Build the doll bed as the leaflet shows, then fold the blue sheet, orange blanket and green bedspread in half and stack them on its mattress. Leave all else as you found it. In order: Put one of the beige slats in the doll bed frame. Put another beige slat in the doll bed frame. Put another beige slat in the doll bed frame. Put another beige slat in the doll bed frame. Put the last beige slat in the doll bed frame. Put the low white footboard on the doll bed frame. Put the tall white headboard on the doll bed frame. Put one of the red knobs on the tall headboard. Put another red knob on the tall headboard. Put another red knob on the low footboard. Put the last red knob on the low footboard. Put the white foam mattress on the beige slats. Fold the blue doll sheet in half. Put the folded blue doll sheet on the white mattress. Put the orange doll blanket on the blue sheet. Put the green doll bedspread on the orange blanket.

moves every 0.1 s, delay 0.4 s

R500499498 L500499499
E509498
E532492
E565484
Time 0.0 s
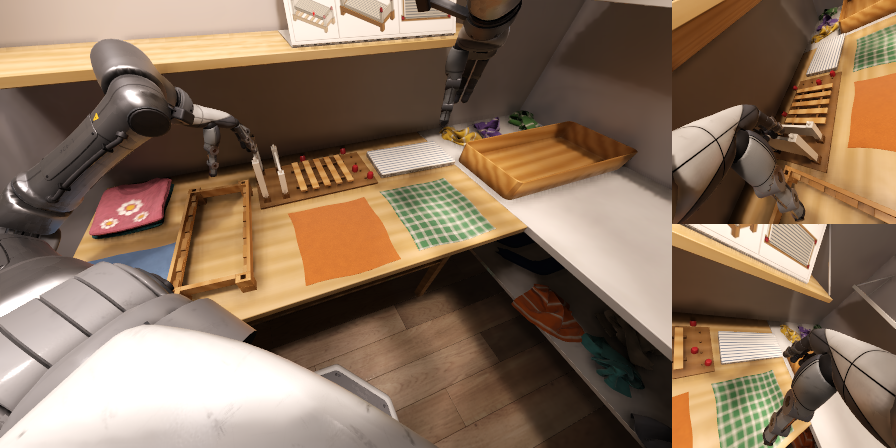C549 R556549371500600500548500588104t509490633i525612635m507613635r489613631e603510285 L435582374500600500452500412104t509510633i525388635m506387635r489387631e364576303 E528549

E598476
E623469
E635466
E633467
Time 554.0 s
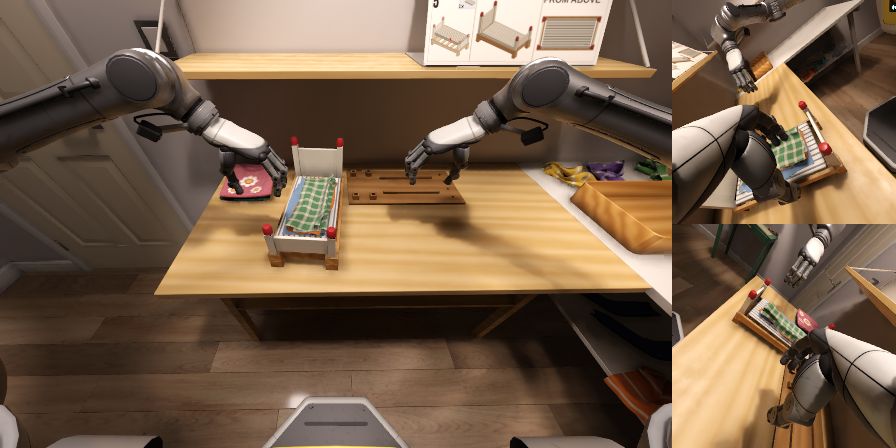C545 R559578362502599510402500519070t512508634i525594635m507594635r489595632e639542287 L452576351501600500400501493070t512492634i525406636m507406635r488405632e360540294 E500545

R517497477496503501500t499496500i500505500m500505500r500505500 L469504491500497500500t499505500i500495500m500495500r500495500
R515497480497502501500t500498500i500502500m500502500r500502500e506488479 L474503492499498501500t500502500i500498500m500498500r500498500
R512498485497502500500t499495500i500505500m500505500r500505500 L480502494499498501500t499505500i500495500m500495500r500495500
R508499489t499493499i500507500m500507500r500507500 L486501495t499506500i500493500m500493500r500493500
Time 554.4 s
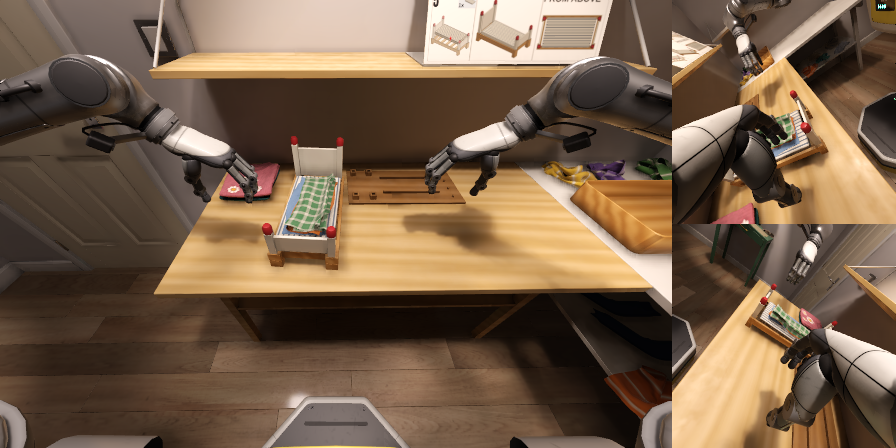C545 R568577351501600505403500524077t511504634i525597635m507597635r488598631e645538274 L436577347500600500401500488077t511496634i525403636m507402635r489402632e353537279 E500545

R504500494t499492499i500508500m500508500r500508500 L493500497500499500500t499507500i500492500m500492500r500492500
hold
hold
hold
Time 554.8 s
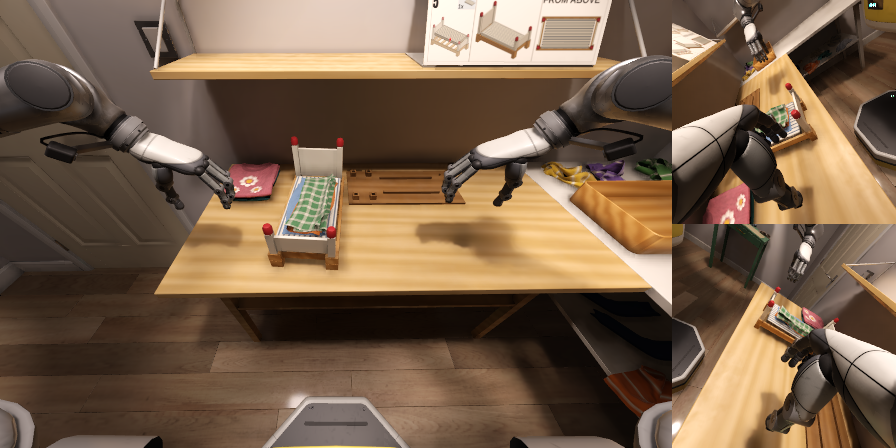C545 R574577343500600501404500527085t510500634i525602635m507602635r488602631e647534266 L426579344500600500401500484086t510501634i525398636m507398635r489397632e350535272 E500545

hold
hold
hold
hold
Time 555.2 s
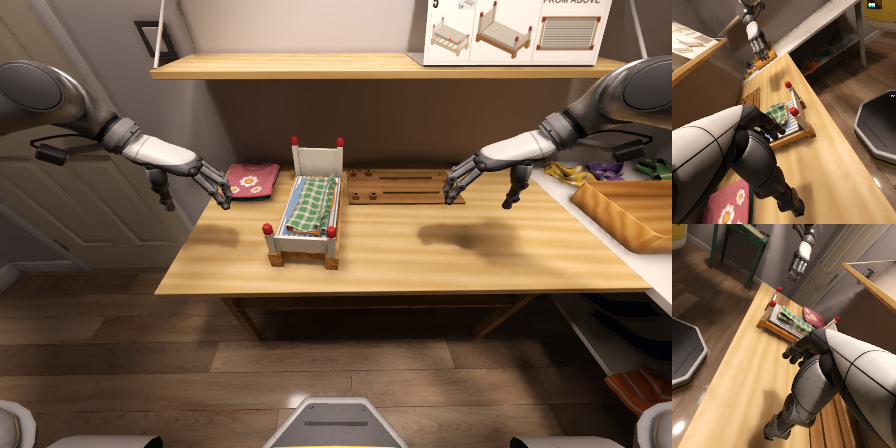C545 R574577342500600500404500527099t509494633i525609635m507608635r488609631e647533266 L425579344500600500401500484099t509506634i525391636m507391635r489391632e350535271 E500545

R500499499
hold
hold
hold
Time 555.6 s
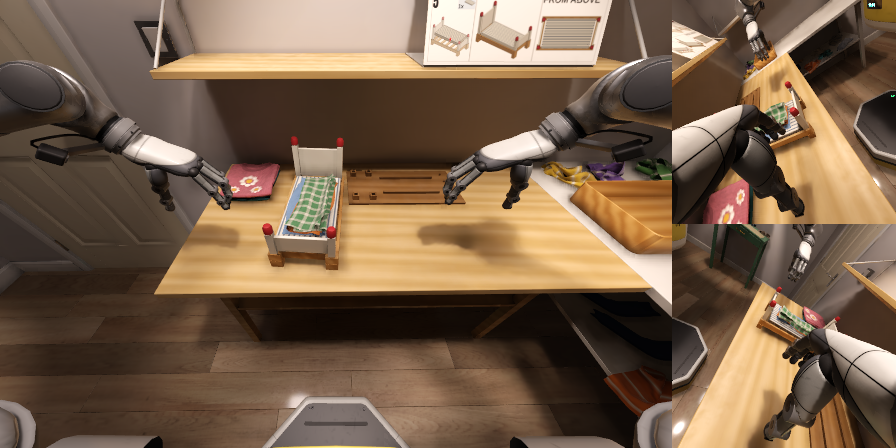C545 R574577342500600500404500527099t509493633i525609635m507608635r488609631e647533266 L425579344500600500401500484099t509506634i525391636m507391635r489391632e350535271 E500545

hold
hold
hold
hold
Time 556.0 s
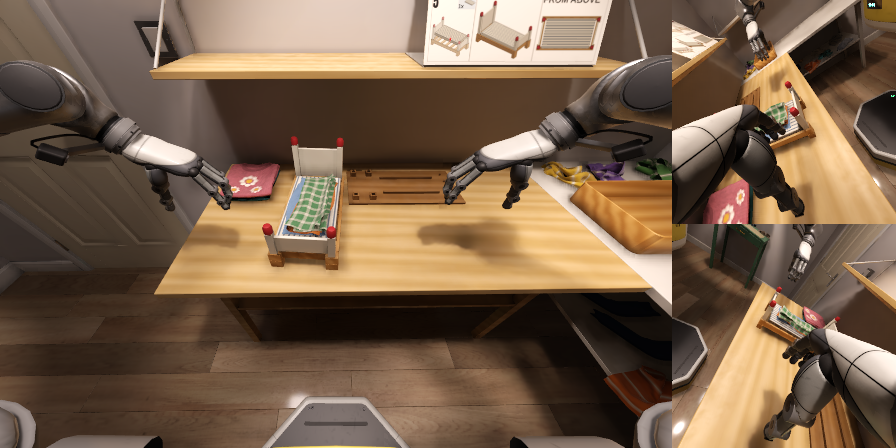C545 R574577342500600500404500527099t509493633i525609635m507608635r488609631e647533266 L425579344500600500401500484099t509506634i525391636m507391635r489391632e350535271 E500545

done
